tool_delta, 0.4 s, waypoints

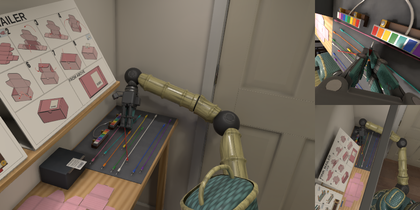R -102 725 1121, -8 76 -65, 23 65 73, 7. Base. Camera 763, 3 48 88, 100 -6 0

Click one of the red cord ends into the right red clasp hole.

R513500500500500500501 B500500500
